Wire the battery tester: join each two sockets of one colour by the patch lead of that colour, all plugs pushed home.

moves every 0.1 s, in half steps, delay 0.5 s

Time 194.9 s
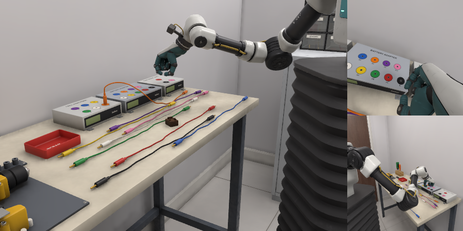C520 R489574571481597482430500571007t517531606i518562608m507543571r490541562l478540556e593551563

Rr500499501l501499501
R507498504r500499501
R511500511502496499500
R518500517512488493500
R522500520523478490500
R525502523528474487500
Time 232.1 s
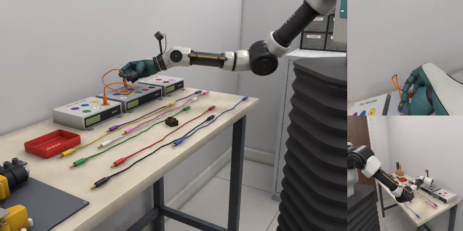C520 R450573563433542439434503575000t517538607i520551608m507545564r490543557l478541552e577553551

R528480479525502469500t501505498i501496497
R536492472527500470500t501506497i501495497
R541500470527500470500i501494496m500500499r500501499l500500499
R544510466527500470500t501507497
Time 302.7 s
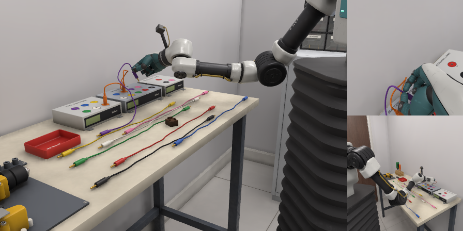C520 R460568572414550489489503599000t518536607i519553608m507544565r490542558l479541552e582560541

R563516504518480470500
R561520504518480470500
R559524503521478468500
R555528502521478468500
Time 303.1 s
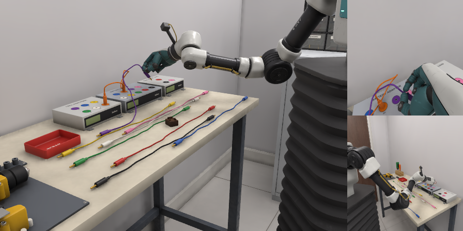C520 R471570573429568485474494596000t518536607i519553608m507544565r490542558l479541552e589560549

R553530502521478468500
R549534501518480470500
R545538502518480470500
R537540500518478470500
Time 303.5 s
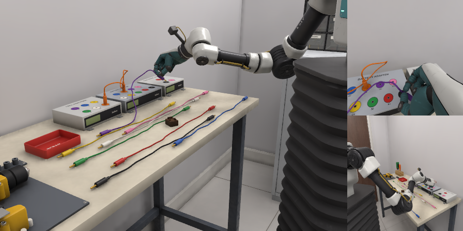C520 R483574574446583486459488590000t518536607i519553608m507544565r490542558l479541552e598557558

R531540500520478470500
R523538498521478468500
R516534496521480468500
R507530496521480468500
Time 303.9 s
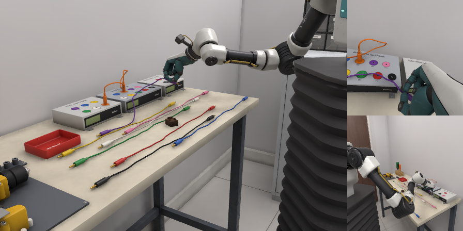C520 R495581575466594492444487582000t518536607i519553608m507544565r490542558l479541552e605555562

R503528495520480470500
R501524496520478470500t499504497
R499518496518480472500
R499508496513486481500
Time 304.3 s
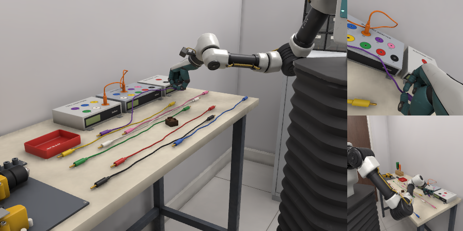C520 R502589575487599502430490571000t518536607i519553608m507544565r490542558l479541552e606557560

hold
hold
hold
Rt500502499i500498499
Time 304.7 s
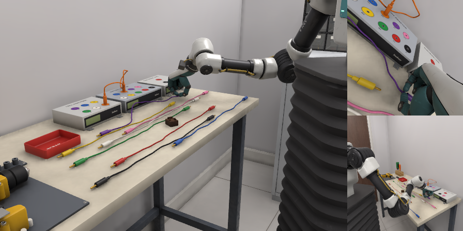C520 R504596575507599515420497559000t518536607i519553608m507544565r490542558l479541552e600561552

Rt501500500i500499500
Rt500498500i500502500
Rt500493500i499509500m500500501r500500501l500499501
R501498498t500491501i499513500m500498504r500500503l500500503
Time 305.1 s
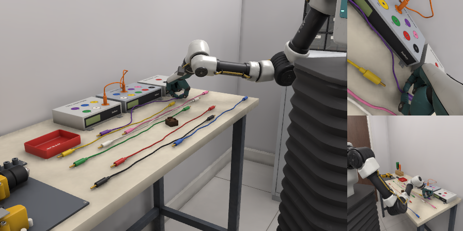C520 R504597575514597521416501554000t517536606i519553608m507544565r490542558l479541552e597562548

Rt500494500i499510500r500500504l500499503
Ri499505500m500500506r500500504
Rm500501505l500500502
Rr500500502l500500502
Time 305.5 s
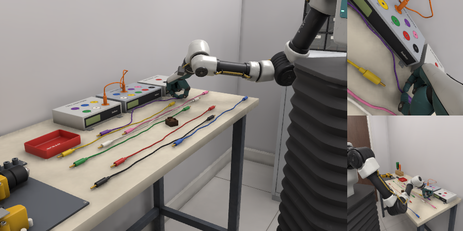C520 R504597575514597521416500554000t517536606i519553608m507544565r490542558l479541552e597562548

Rr500500502
R502496499503500497500l500500502
R504494501512500493500m500500501r500499501
R503494503520500487500r500499501
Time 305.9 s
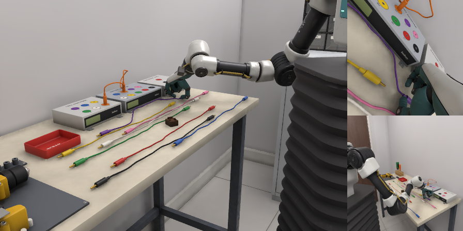C520 R504597575514597521416500554012t517528606i518566608m507543570r490542562l478540555e597562548

R503496505527500484500l501499501
R505496505528500481500r500499501
R505494503530500481500
R505494503527500482500
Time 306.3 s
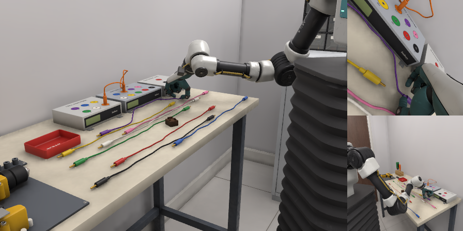C520 R504597575515597522416501554012t517528606i517566608m507543573r490542564l478540558e597562548

R505496503525500484500
R503496503520500489500
hold
R502496499
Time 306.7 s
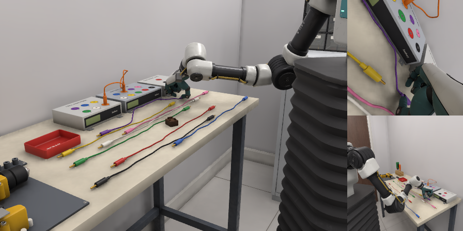C520 R505597577524590536416501554012t517528606i517566608m507543574r490541565l479539559e593564541

hold
R502496499500500500500
hold
R506498500t500503499i500497499m500500499r500500499
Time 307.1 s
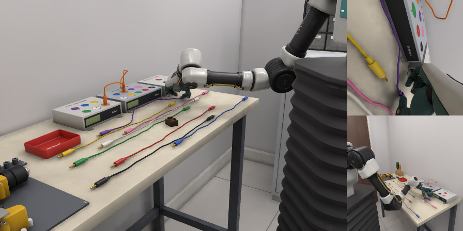C520 R506596579533580550416501555012t517528606i517566608m507543574r490540566l479539559e589565535

R511498499t500501500i500499500m499500500r500500501
R513502499502502501500t500503499i500497499m500500499r500500499
R509506498t500499500i500500501m500500501r500500501
R505508497t500502499i500497499m500500499r500500499
R502506499t500500501i500501501m500500501r500500501
R502502499i500501500
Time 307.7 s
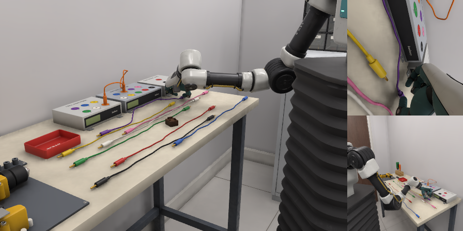C520 R506596579534579551416500554011t517528606i517566607m507543574r490540566l479539559e589565535

Rt500499501
hold
Rt500499500
hold
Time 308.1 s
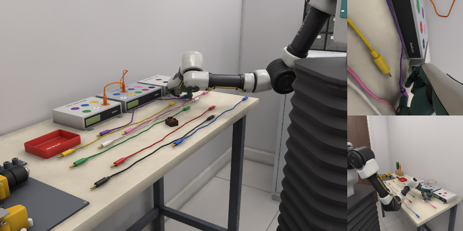C520 R508597579534579552417500555009t517530606i518564607m506543574r490540566l479539559e591566535

hold
Rt501499501i500500501
Rt500504501i500496501
R500498500
Rt500504500i500495500
Ri501494500
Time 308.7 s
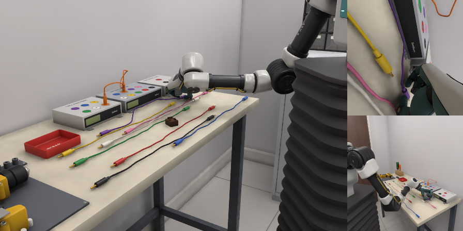C520 R508598579534579552417500555009t517530606i518565607m506543574r490540567l479539559e591566535

hold
Rt500502500i500495500
Rt500499499i500499499r500500499
Rt501502498i501497498m500500497r500500497l500500498
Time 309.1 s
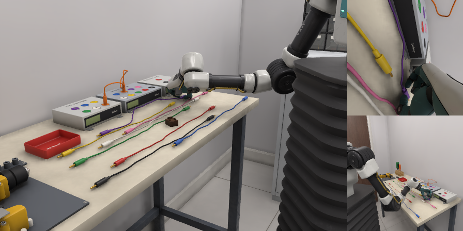C520 R508598579534579552417500555005t517532607i518562608m506543574r490540567l479539559e591566535

hold
Rt501503499i501496499m500500497r500500497l501500497
Rt500503499m500500497r500500497
Rm500500497r500500497l501501498
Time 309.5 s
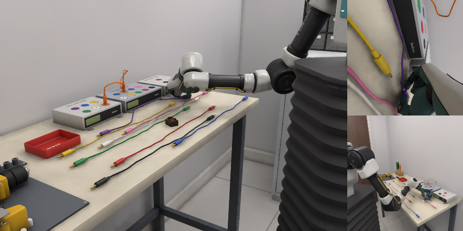C520 R507598579534579552417500555002t517534607i518558608m506543574r490540567l479539559e591566535

Ri500496499m500500497r500500497l500500498
Rt500504498m500500497r500500497l500500498
Rm500500497r500501498l500500498
hold
Rm500501498r499501499l500501499
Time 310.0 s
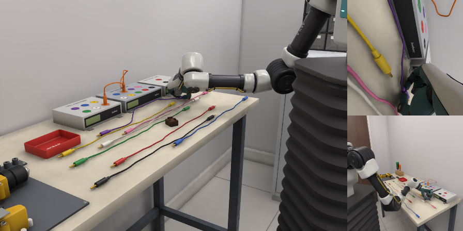C520 R508598579534579552417500555001t518534606i519557608m507543570r490540562l479539556e591566535

hold
R501496498t501509496i501492496m500501500r500501500
R501490498t502515492i503486492r500501500
R501480498497504505500t503519489i504482489r500501499
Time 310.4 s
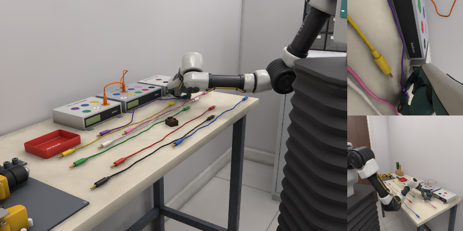C520 R508598579534579552417500555001t517534606i518557608m507543566r491540559l479540553e591566535

R500470500489508518500t502515491i503486491m500500498r500501498l500501499
R498462499485514527500t501511494i502490494m500500497r500501498l500501498
R494458500484516531500t501509495i502492495r500501498
R488454499483518533500
R480452497483516533500
R470452494481516532500
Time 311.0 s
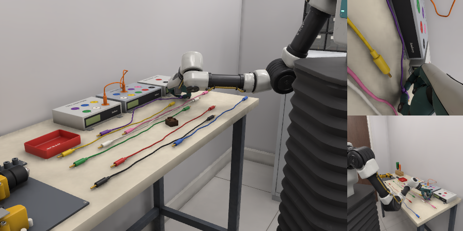C520 R507596579534579551417500556001t518534607i518556608m507545565r490542558l479541553e591566535

R460454494481516532500
R454458494483518533500
R450462493483516533500
R449468491483516533500
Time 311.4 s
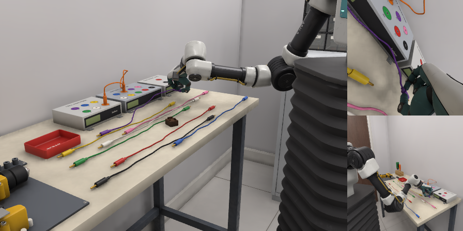C520 R506590579521590539424490564001t518534606i519556608m507545562r490543556l478542551e592564541

R447474490483516533500
R445478490483516533500
R442480491483516533500
R443484489481516532500
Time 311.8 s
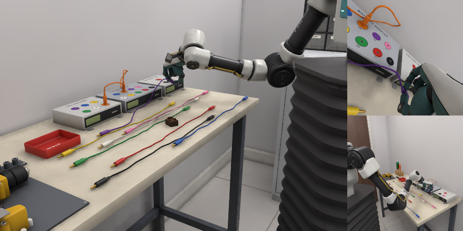C520 R498582577504597526435483574001t518534606i520556608m507545562r490543556l478542551e589562544

R443488489481516532500
R445490490483516533500
R447492490483518533500
R451494489483518533500
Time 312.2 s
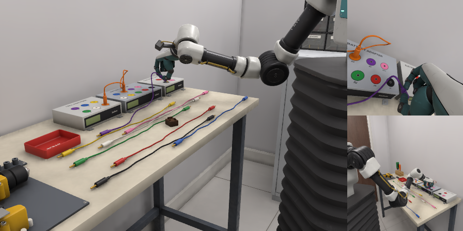C520 R486577576485598515448479583001t518534606i520556608m507545562r490543556l478542551e583560542

R453496490483516533500
R459496491483516533500
R465498493483516533500
R471500492483516533500
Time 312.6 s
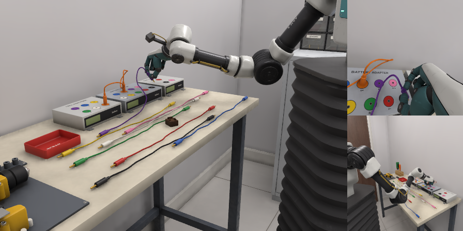C520 R474575574465594506462480590001t518534606i520556608m507545562r490543556l478542551e577559539

R475500493483516533500
R481500495483516533500
R486500496481516532500
R493500496485514527500
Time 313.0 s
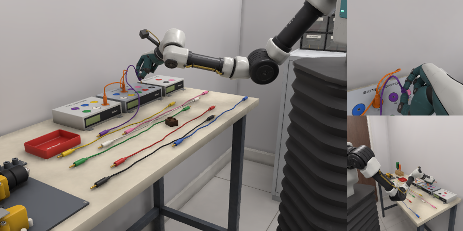C520 R463574572446584500476485596001t518534606i520556608m507545562r490543556l478542551e573558536

hold
R501496496
hold
hold
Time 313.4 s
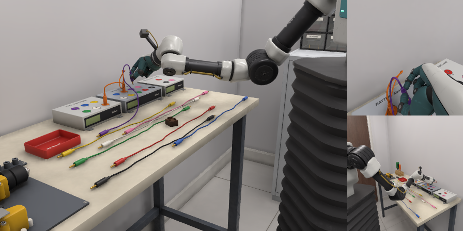C520 R457575571429571498490492599001t518534606i520556608m507545562r490543556l478542551e572558533

Rt502509496
hold
R503500503
R505506505
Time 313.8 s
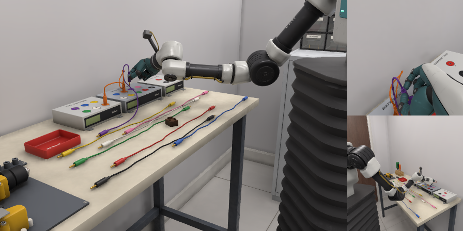C520 R455575570421562498496498600001t518534606i520556608m507545562r490543556l478542551e573558533

R508510508498500499500
R508510508
R506508508
R502508507
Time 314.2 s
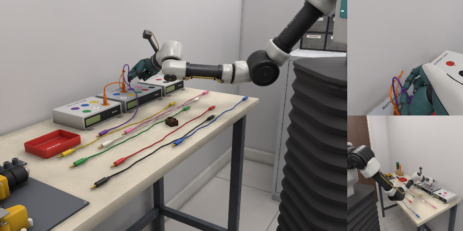C520 R455575570421562498496498600001t518534607i520556608m507545562r490543556l478542551e573558533

R501506504
R499504502
R501506498
R503504497
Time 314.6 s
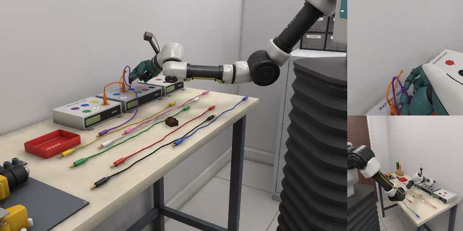C520 R456577572421562497496499600001t518534607i520556608m507545562r490543556l478542551e574558534

R503504497
R502500499
hold
Rt502511494i501490494
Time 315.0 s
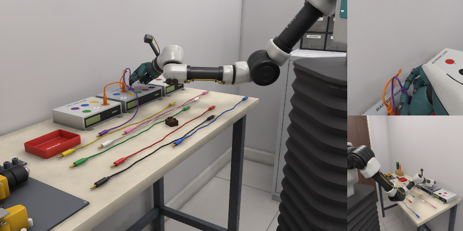C520 R456579573421562497496499600001t518534607i520556608m507545562r490543556l478542551e573558534

Rt502513493i501488493
Rt502520488i502483487m500500501l500500501
R502498499t502517491i502485490
R502500499t502515492i501487491m500501500l500501500
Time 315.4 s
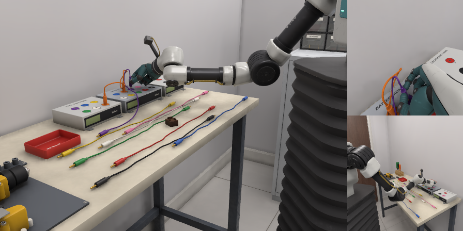C520 R456580573421562497496499600001t519534607i520556608m507545562r490543556l478542551e574558534

R502504499501502498500t503518489i503484490
R503506497t502521486i504483488
R503508497t503524484i505481486l501499500
R503508497t503526482i505478484
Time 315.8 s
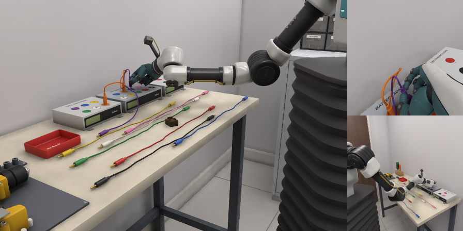C520 R456580573421562497496499600001t519534607i520556608m507545563r490543556l478542551e573558534

R503510497t503528479i506477481
R503510497
hold
hold
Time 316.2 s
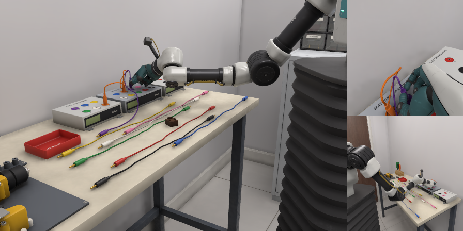C520 R456581573422562498497499600002t519534607i519556608m507546562r490543556l478543551e573558534

R502504499t501516491i503487492
R501500498t500499500i500499500
R501498498t500498500i500502500
R501494498t500496500i500504500
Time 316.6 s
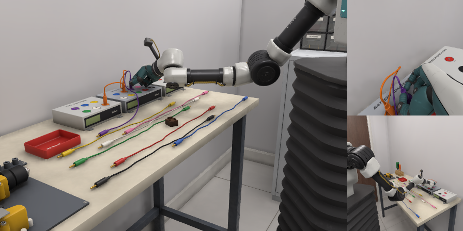C520 R456582573422562498497499600002t520534607i519556607m507546562r490543556l478542551e573558534

R499488498499498502500
R499482498t500498500
R499480498t499501500i500502500m500499504r500499504l500500502
R498480499t498502499i499501500m500499506l500499503
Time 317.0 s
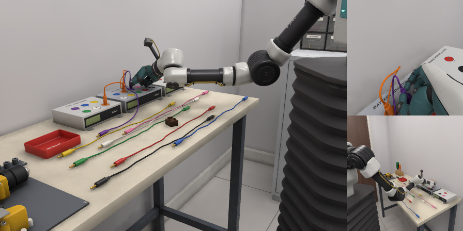C520 R457582573422563498497499600002t520533607i519556608m507546562r490543556l478542551e573558534

R498480499t498502499m500500506r500498507l501498506
R498482499m500500506
R501486498m500500502r500501503l500500503
R501490498499498502500t500501500m500500502r500500502l500500502
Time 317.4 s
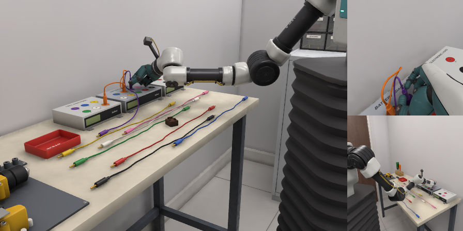C520 R456581573422562497496499600008t520530607i519560608m507545563r490543556l478542551e573558534

R502494499m500500502r500500502l500500502
R502496499
Rr500499501
Rt500505500i501495500m500499502l500499501
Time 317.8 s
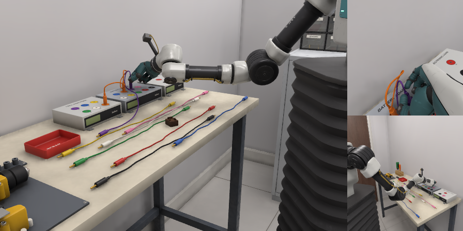C520 R455578573422562497496499600006t518532606i518561608m507544571r490541563l479540557e572558534

R503496497501502498500
R505496497i501495500
R504496499502502501500t499497500i500495500
Rt500497499i500500499
R502500499t500501498i500499498m500500499r500500499l501501499
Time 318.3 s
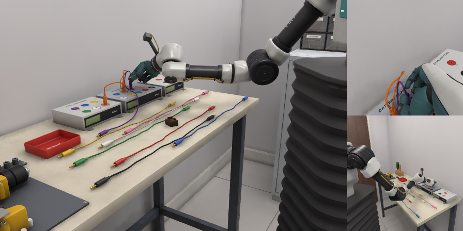C520 R455578573421562497495500600005t518533606i518561608m507544573r490541565l479540559e573558534

R503504497i500499499m500500497r500500497l501500497
R505510497501500498500t500503499i500498500l501500497
R505514497499500498500m500500497r500500497
R505518497499500498500t500503499i501497499m500500497r500500497l500500497
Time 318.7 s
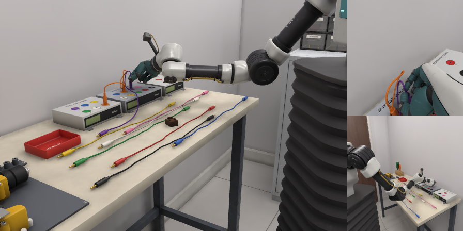C520 R456577573422562498496499600000t518536607i519555608m507543574r490540566l478539560e573558534

R504524499i501496498m500500497
R504528499499500496500t499504499m500500497r500500497l500500498
R504528499i500496498m500500497l501501498
R505534497t499505499i500495498m500500497r500501498
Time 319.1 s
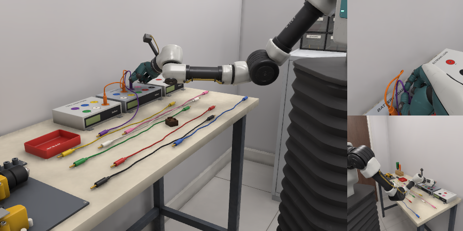C520 R456579573422562498497499600000t518536605i519554607m507543572r490540563l479539557e573558534

R507538498497502495500m500500497r499501498l500501498
hold
R507530498497502495500m500501498r499501498
R505514497499500498500l500501499
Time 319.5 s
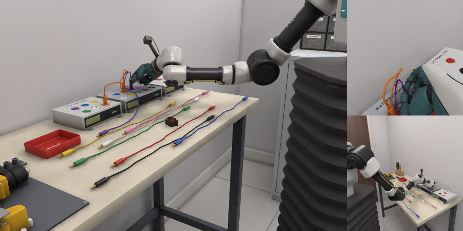C520 R456580573422562498496499600000t519536605i520554606m507543568r491540560l479539555e573558534

R505506497500500500500
Rr500502499l500501499
R503506497
hold
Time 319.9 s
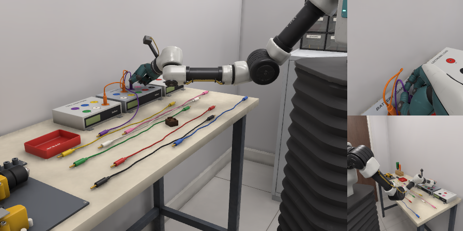C520 R456580573422562498496499600000t519536604i519554606m507544564r490541558l479540552e572558534

hold
R502502499t499504499i501496499r500500501l500500501
R502498499t499500500i500502500m500499504r500499504l500500503
Rt499495502i499508501m499499509r500498508l501498506
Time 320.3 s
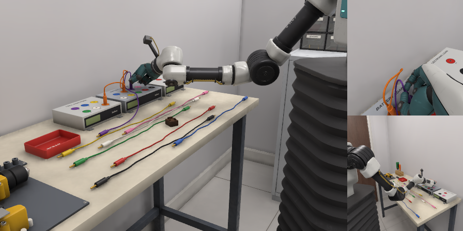C520 R456580573422562498496499600000t519536605i519554607m507545563r490542556l478541551e573558534

R504494499t499493503i499510501m499500508r500499506l501498506
R516486496499500502500t499492503i499508501m500500506r500500502
R529480491500498500500t498495500i499504500m500500502r500500502l500499503
R550474482503486495500t499499499m500500502r500500502l500500502
R568476477505472489500
R585480467508464486500r500499501
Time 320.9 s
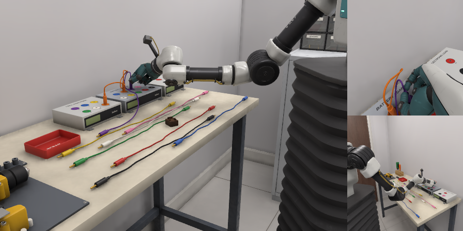C520 R456580573422562498496499600000t519535605i519557607m507543568r490541560l478541554e573558534

R594484459508462484500r500499501l501500500
R595488455508462484500
R590490458507462483500
R578494463507462483500
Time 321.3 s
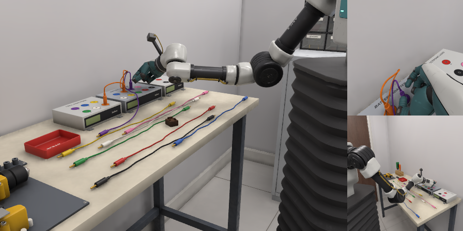C520 R461577572423563496493499600011t517528607i518565608m506543573r490541564l478539559e578560536

R565496467507462483500
R548496475508462484500
R534496482508464484500
R518496488505476489500
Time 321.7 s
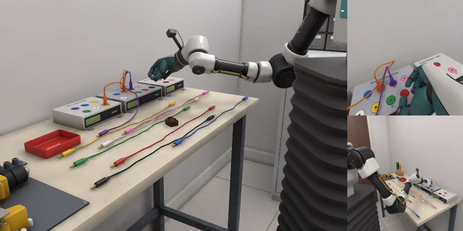C520 R478575564432571482469495595011t517529607i517565608m506543574r490540566l479539560e597563546

hold
hold
hold
hold
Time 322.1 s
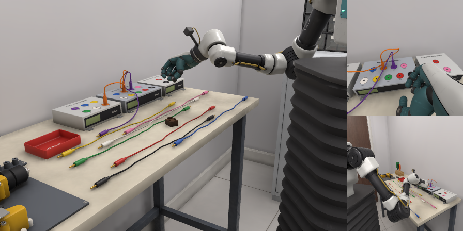C520 R492575557447579470446496584011t517529607i517565608m506543574r490540566l479539560e610558560

hold
hold
R498500499
hold
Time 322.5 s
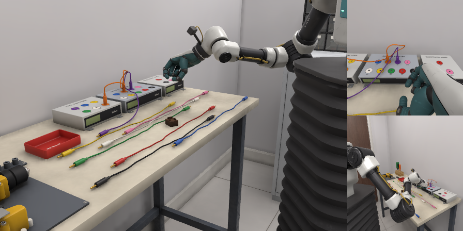C520 R495575556454582467437497578011t517529607i517565608m506543574r490540566l479539560e611554565

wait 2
B501501500
B505505504
B513514510
B523525516
R490498489 B531535521
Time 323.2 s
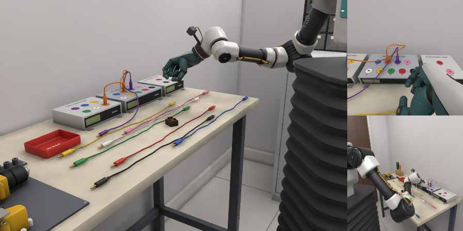C520 R494575556454582467437497578011t517529607i517565608m506543574r490540566l479539560e611554565

B537541526
B540545529
B541546530
R503498503 B539544528
